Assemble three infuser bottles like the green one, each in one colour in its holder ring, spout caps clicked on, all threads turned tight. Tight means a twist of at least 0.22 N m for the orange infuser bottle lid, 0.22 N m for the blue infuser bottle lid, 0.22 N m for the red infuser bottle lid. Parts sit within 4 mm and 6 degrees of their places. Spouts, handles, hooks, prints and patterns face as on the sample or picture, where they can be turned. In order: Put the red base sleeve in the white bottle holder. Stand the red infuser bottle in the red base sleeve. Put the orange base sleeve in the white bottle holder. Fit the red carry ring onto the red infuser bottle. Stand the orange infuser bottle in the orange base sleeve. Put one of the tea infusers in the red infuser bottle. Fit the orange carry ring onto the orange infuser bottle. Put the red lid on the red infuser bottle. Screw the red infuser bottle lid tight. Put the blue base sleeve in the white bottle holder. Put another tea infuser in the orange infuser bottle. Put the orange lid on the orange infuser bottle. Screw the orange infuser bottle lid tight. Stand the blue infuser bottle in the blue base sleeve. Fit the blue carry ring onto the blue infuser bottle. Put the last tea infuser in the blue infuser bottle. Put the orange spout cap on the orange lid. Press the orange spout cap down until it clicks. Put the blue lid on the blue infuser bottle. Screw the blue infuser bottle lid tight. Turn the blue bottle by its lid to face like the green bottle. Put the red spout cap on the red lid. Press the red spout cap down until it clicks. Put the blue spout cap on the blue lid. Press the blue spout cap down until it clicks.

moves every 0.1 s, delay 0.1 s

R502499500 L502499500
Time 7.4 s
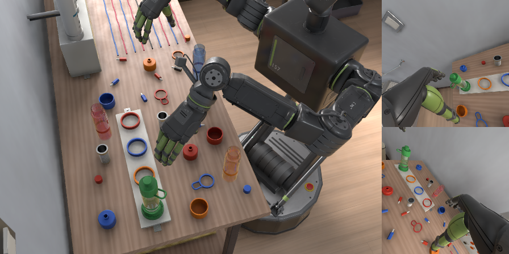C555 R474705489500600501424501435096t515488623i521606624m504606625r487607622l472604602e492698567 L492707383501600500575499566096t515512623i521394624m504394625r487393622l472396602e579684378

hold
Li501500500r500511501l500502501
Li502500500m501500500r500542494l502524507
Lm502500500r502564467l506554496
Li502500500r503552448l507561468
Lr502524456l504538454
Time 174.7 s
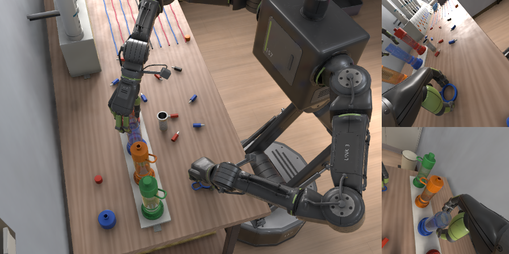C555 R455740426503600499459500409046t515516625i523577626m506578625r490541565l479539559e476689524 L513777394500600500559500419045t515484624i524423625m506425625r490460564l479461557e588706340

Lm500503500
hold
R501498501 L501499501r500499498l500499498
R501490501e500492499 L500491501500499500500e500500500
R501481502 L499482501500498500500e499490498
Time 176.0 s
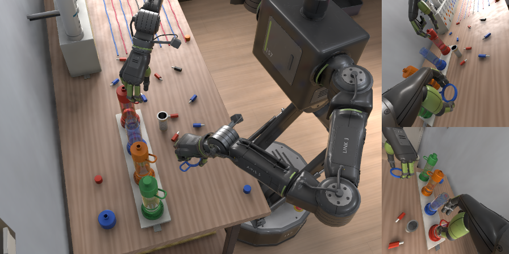C555 R462733451502600498458499409034t515522625i523571625m506572625r490541565l479539559e483685549 L500750400501600499584499446045t515484624i524424625m506425625r490459560l479460554e579695340

R516508548t500498500i500501500 L471468515500482500500e467483513
R516509548 L470470516500482500500e464482517
R516509548 L468472517500482500500e463484521
R516509548 L467477518500482500500e462487525
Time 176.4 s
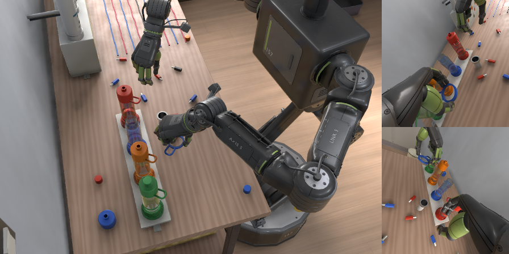C555 R469736473501600499458500409034t515522624i524571625m506572625r490541566l478539560e497687568 L487736407501600500596499471045t515484624i524424625m506425625r490459560l479460554e564688346

R515508547 L465480519500482501500e462488529
R515510547e547503530 L463486519500482501500e463489533
R516511547 L462494519500482500500e464492537
R516510547501499500500 L463499519500482500500
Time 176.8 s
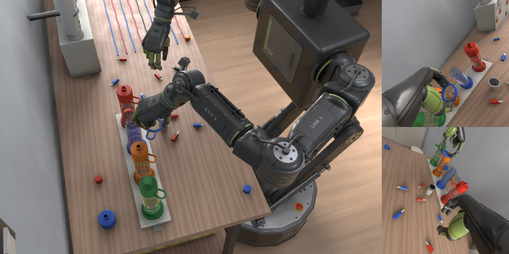C555 R475741494501600499458500409034t515522624i524571625m506572625r490541566l478539560e517688584 L471728415501600500600499498045t515484624i524424625m506425625r490459560l479460554e548683358

R515510547 L468505517500484501500
R516511547e549500514 L476513513499487501500
R515511546e548502510 L485514507499491501500
R515512546e546501507 L493511503500494501500
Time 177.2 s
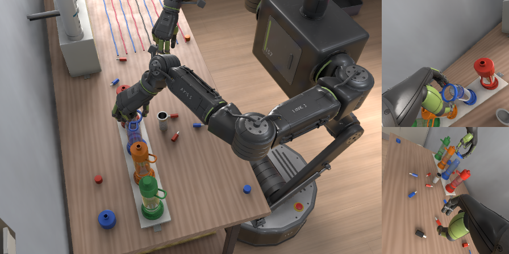C555 R481746515501600500459500409034t515522624i524571625m506572625r490541566l478539560e539687592 L456730422502600500597498522045t515484624i524424625m506425625r490459560l479460554e535683374

R516513546e542500503 L498505500
R515514546e540504500
R515515546
R515516546
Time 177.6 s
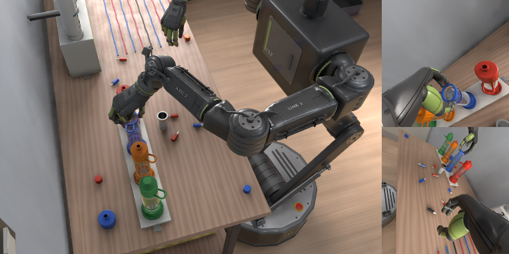C555 R488752536501600500459500409034t515522624i524571625m506572625r490541566l478539560e558688593 L454733423501600500596499528045t515484624i524424625m506425625r490459560l479460554e533684377

R514518545501500501500
R513520543
R512520536
R509520527
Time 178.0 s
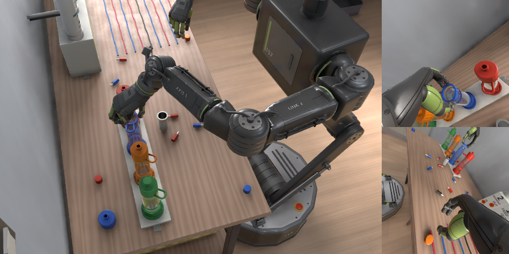C555 R493760556500600499459500409034t515522624i524571625m506572625r490541566l478539560e570691592 L454733423501600500596499527045t515484624i524424625m506425625r490459560l479460554e533685377

R506518517
R503514508
R501507502
hold
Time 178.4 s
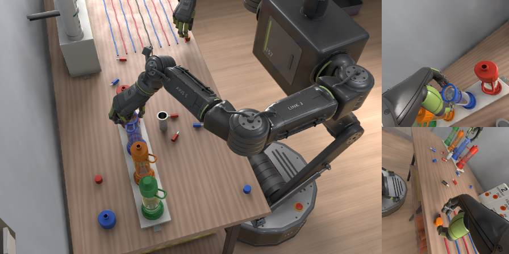C555 R496768564500600499459499409034t515522624i524571625m506572625r490541566l478539560e571694592 L454733423501600500596499527045t515484624i524424625m506425625r490459560l479460554e533685377

hold
R501498499
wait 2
R501498498
hold
